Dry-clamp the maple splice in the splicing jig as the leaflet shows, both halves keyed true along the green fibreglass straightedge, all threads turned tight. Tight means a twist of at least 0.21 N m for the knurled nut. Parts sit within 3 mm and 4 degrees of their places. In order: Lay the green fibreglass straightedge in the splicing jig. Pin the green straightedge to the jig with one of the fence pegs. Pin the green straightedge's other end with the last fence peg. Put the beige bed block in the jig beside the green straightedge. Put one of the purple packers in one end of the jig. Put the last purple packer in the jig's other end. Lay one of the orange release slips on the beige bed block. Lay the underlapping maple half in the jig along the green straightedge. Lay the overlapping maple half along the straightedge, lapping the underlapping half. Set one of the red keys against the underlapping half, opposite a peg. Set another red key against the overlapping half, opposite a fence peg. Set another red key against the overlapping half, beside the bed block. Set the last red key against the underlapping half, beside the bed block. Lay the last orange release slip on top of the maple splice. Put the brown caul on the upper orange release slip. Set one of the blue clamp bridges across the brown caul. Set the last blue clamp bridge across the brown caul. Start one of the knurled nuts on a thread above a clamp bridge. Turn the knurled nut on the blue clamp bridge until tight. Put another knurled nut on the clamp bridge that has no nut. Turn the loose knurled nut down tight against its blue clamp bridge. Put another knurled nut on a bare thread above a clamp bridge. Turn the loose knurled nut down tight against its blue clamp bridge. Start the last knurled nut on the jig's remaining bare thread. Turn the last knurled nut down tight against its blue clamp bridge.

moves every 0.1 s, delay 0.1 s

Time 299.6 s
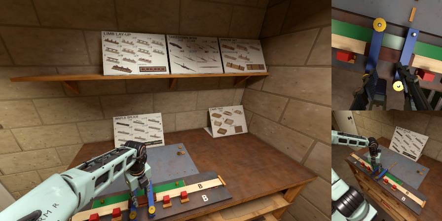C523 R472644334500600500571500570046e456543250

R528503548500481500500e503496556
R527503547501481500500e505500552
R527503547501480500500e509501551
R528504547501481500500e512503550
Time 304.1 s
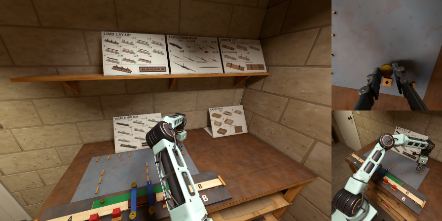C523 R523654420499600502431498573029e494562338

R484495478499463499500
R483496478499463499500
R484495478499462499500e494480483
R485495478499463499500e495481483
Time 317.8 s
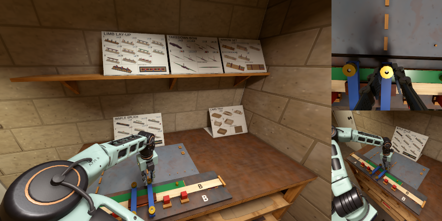C523 R476650357500600500591500542027e452550277

R500499500500531499500
hold
hold
hold
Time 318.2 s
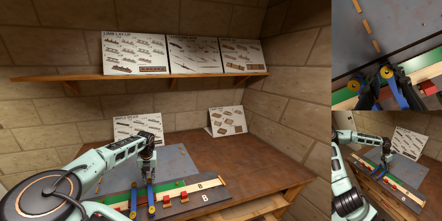C523 R476650357500600500600500507027e448555276

hold
hold
R500498500
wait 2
R500498500500492499510
R500498500500482499509
R500498500500468499500
R500500499499456500500e509486502
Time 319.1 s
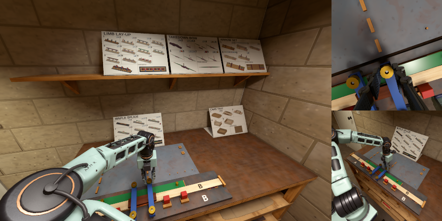C523 R476649357500600500598500520034e449553276

R500501499499450500500
R501501500500449500500
R501500500500449500500e514481504
R500500499500449500500
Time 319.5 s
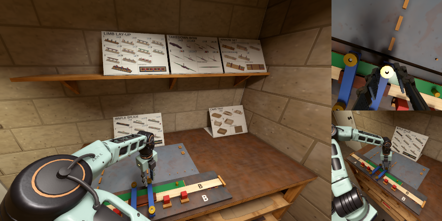C523 R476650357500600500561500579036e455546278

R499500499499449500500
R500500500499448500500e517483506
R501500501500450500500
R500500500500449500500
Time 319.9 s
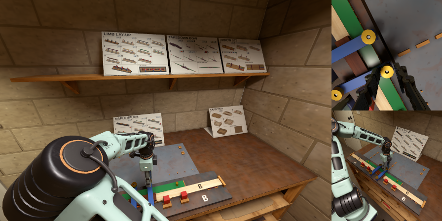C523 R476650357500600500487500599036e462538280

R500499499499449501500e518485506
R500499500499449501500
R500500500500449500500
R500500500500449500500
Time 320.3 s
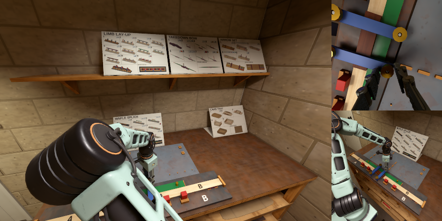C523 R476650357500600500422500562036e470532283

R500500499499449500500e517490507
R499500500499448500500
R500500500500448500500
R500500500500449501500e516492507
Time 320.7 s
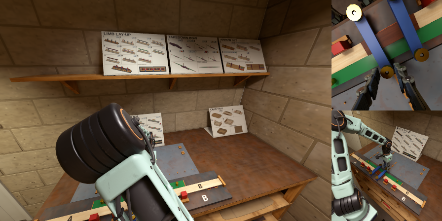C523 R476650357501600499401501489036e478527287

R500500500499449501500
R500500500499449500500
R500500500500448500500
R500500500500449500500e513495505
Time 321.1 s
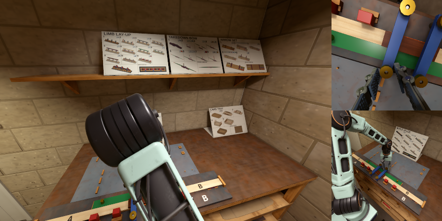C523 R476650357500600499437500422036e485523290

R500500500499449500500
R500500500499449501500
R500500500500449501500e512496505
R500499500500452500500
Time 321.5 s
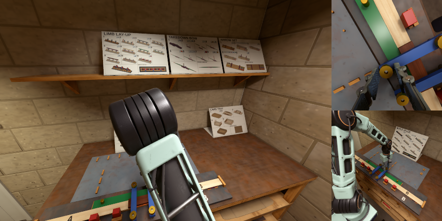C523 R476650357501600499509499400036e491522293

R500500499500470500500
R500500500500490500500
hold
hold
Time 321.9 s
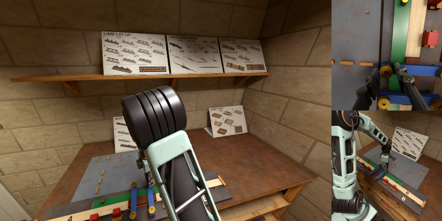C523 R476650357501600500553500415036e494521294

hold
hold
R500501500
hold
hold
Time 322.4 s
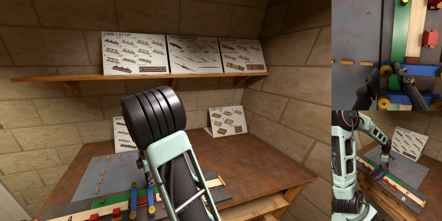C523 R476650357501600500553500415036e494521294

hold
R500500500500508500480
R500500500500518500500
R501500500500533500500
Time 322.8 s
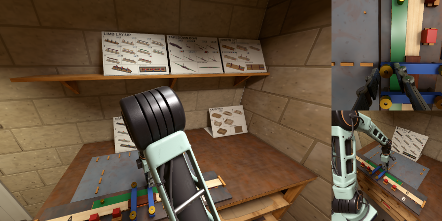C523 R476650357501600500545500411033e494521294

R502500499500547500500e488504494
R501500499500554500500
R501500499500556499500
R502500499500555499500
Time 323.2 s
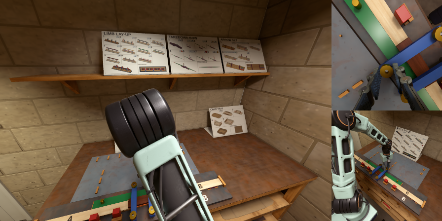C523 R476650357500600500477500403029e489522292

R502500498500555499500e482506492
R501500498500555499500
R501500498500555499500
R501500498500555499500e481509490
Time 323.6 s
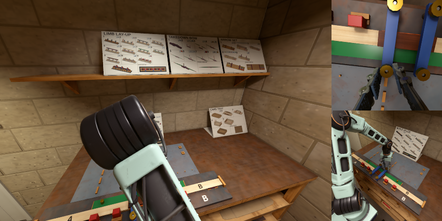C523 R476650357499600500413499451029e483525289

R501500498500556499500
R501500498500555499500
R500500498500555499500e477513490
R500500498500554499500
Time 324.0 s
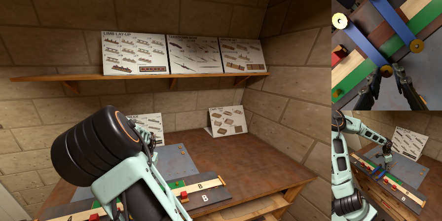C523 R476650357499600500405499532029e475528286

R500500498500555499500
R500500498499555499500
R499500499499555499500e476520491
R499500499500555499500
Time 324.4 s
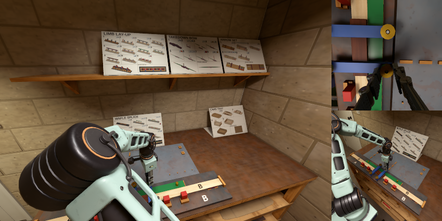C523 R476650357499600500460499592029e467534282

R499500499500554499500
R499499500500555499500e480521494
R499499500500554500500
R499499500500554500500e482522496
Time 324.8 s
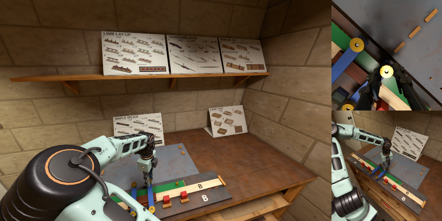C523 R476650357500600500540500592029e457543279

R499499500500555500500
R499499501501555500500
R500499501501554500500e487521497
R500499501501554499500
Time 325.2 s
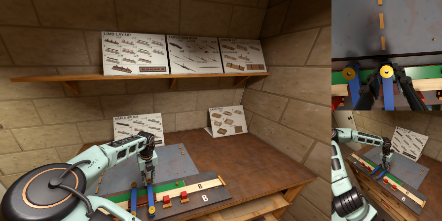C523 R476650356500600500595500532029e450552277

R500499501501551499500
R500499501500531499500
R500499501500511499500
hold
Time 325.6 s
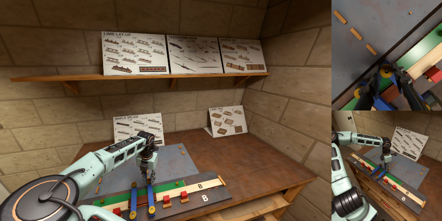C523 R476650357500600499597500474029e447558276

hold
R501499501501492499510
R501499501500482499507e502496500
R500500500500466500500
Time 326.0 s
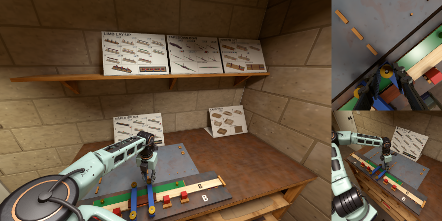C523 R476650357500600500598500482035e447558276

R500501500500453500500e509485502
R501500499500448500500
R500500500500448500500
R501500500500447500500e513482503
